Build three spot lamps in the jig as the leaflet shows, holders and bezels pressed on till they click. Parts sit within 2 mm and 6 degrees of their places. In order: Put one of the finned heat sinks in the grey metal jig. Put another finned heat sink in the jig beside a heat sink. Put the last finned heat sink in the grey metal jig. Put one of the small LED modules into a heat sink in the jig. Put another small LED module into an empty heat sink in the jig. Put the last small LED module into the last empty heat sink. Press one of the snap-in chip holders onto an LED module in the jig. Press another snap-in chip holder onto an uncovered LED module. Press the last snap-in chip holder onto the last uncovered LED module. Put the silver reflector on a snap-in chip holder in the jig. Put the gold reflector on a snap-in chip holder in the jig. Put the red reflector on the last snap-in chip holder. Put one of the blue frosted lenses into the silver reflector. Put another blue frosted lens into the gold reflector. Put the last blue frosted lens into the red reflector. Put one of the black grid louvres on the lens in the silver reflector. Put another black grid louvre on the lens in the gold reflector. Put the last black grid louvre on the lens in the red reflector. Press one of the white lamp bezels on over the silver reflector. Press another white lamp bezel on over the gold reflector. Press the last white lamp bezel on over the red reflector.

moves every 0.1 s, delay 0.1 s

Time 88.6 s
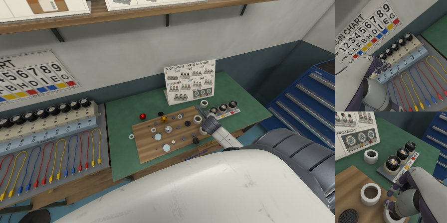C556 R554661339478594527579501562000t515536624i516558625m506544574r490540566l479539559e597619245 L355586269500600500538500407096t515512623i521394624m504394625r487393622l472396602e374584179 E478555

R451510465500489500500e487506485
R451512464500489501500e485506485
R451513465499489501500e484507485
R452513465499489501500e482507486
R455513468499491500500e481507488
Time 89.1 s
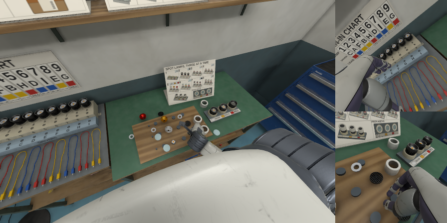C556 R531666322473594521566501575000t515535625i516558626m506544574r490540566l479539560e590622237 L355586269500600500538500407096t515512623i521394624m504394625r487393622l472396602e373584179 E478555

R459512470500492500500e482506489
R468510477500494500500
R477507483500496501500
R489504492
hold
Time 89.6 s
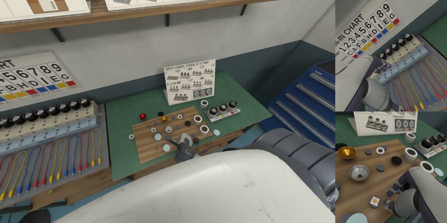C556 R513671309471594518556502583000t515535625i516558626m506544574r490540566l479539560e582625232 L355586269500600500538500407096t515512623i521394624m504394625r487393622l472396602e374584179 E478555

R500500500
R500500500
hold
R498503503
R494507508
R491511512
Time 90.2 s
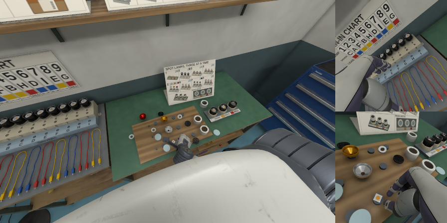C556 R512672308470594518556502583000t515535625i516558626m506544574r490540566l479539560e581625232 L355586269500600500538500407096t515512623i521394624m504394625r487393622l472396602e374584179 E478555

R491515511499499500500
R494515508
R498512504
R500507501
hold
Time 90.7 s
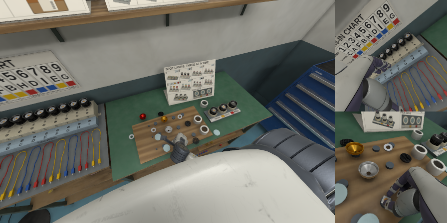C556 R508678312470594516555503583000t515535625i516558626m506544574r490540566l479539560e577628235 L355586269500600500538500407096t515512623i521394624m504394625r487393622l472396602e374584179 E478555

hold
R500501500
hold
Rt500506500i501494500
hold
Rt500506499i501493499
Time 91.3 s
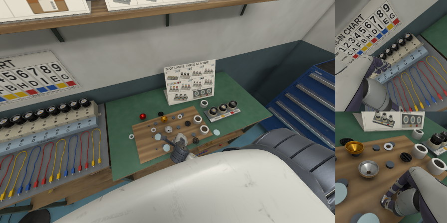C556 R508678312470594517555503583000t515538625i516556626m506544574r490540566l479539560e577628235 L355586269500600500538500407096t515512623i521394624m504394625r487393622l472396602e374584179 E478555

Ri500495498r500500499
Rt500507497i501492497m500500497r500500497l500500498
hold
Rm500500497r500500497l501500497
Rt501505499i501493498m500500497r500500497
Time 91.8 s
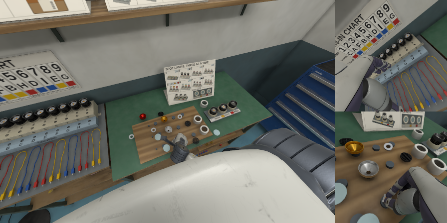C556 R508678313470594517555503583000t515540624i517554626m506544571r490540563l479539558e577628235 L355586269500600500538500407096t515512623i521394624m504394625r487393622l472396602e373584179 E478555

Rt501504499i501494498m500500497l501500498
Rm500500497r500501498l500501498
hold
Rt500504499
hold
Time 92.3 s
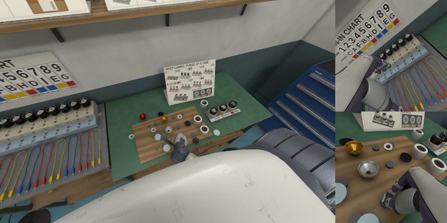C556 R508678312470594517555503583000t515540624i517554626m506544568r491541560l479540555e577628235 L355586269500600500538500407096t515512623i521394624m504394625r487393622l472396602e373584179 E478555

hold
R499498500t501505498i501492497m500500499r499501499l500500499
R499495500t501506498
R500491500t500505498i500494498m500500499r500501499
R500489500t500505498i500494498r500500499e502500502
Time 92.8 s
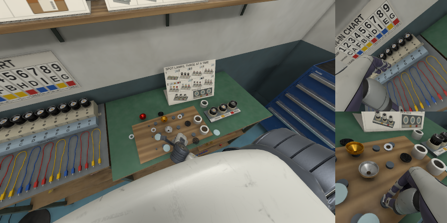C556 R508677312470594517555503583000t515541624i517552625m507544567r490542560l478540554e577628235 L355586269500600500538500407096t515512623i521394624m504394625r487393622l472396602e374584179 E478555

R500487500i501494498m500500499r500500499l500500499e502500502
R500487501l500501499e501500502
R500491500
hold
Rt501503499i501496499
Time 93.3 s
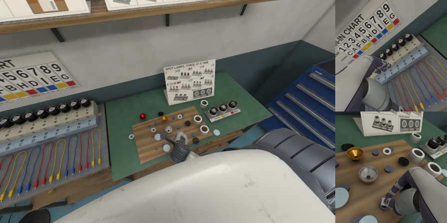C556 R508672312470594517555503583000t515540624i517552625m507544566r490542559l478541553e578628236 L355586269500600500538500407096t515512623i521394624m504394625r487393622l472396602e374584179 E478555

R500500500m500500501r500500501l501499501
hold
R504499503500501500500t500504499r500500501
R512497507500502500500i500497499m500500501r500500501l500500501
R523494514501503500500t500504499
R533492520501505500500m500500501e519494508
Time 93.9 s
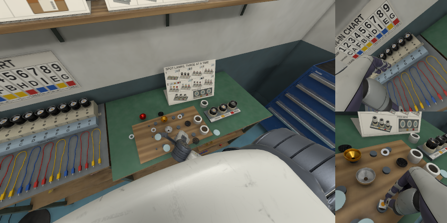C556 R511671314471594517556503582000t515540624i517551625m507544567r490542560l479540554e579627236 L355586269500600500538500407096t515512623i521394624m504394625r487393622l472396602e374584179 E478555

R541490525500507500500e523492511
R547488529500508500500e524491512
R549487530500508500500e523490511
R550488530500509500500e522490511
R550489530500510500500e520490511
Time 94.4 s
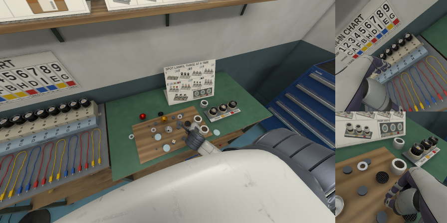C556 R531666327472594521565503576000t515540624i517551625m507544568r490542560l478540555e589624240 L355586268500600500538500407096t515512623i521394624m504394625r487393622l472396602e373584179 E478555

R550490530500510500500t501503499e519490511
R550491530500510500500e517491512
R550491530500510500500e515491512
R550492530501511500500t500503499e513492513
R550492531501511500500
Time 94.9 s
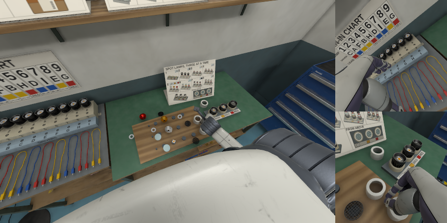C556 R555662341475594525577503564000t515540624i517551625m507544568r490542560l478540555e598619245 L355586269500600500538500407096t515512623i521394624m504394625r487393622l472396602e373584179 E478555

R550494530500511500500
R551494531500511499500e509494517
R551495531500511499500e508494518
R550496531500511500500e507494519
R550497530500510500500e506495520
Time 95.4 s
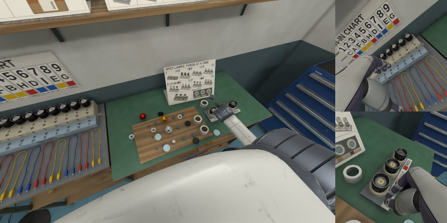C556 R580659356480594529587503549000t515540624i517551625m507544568r490542560l478540555e603616253 L355586269500600500538500407096t515512623i521394624m504394625r487393622l472396602e373584179 E478555

R550498530501510500500i501498499e505495521
R551498531501510500500e504495523
R550499530500510500500e503494525
R551499531500510500500i500497499e503494528
R551501530500509500500e502493529
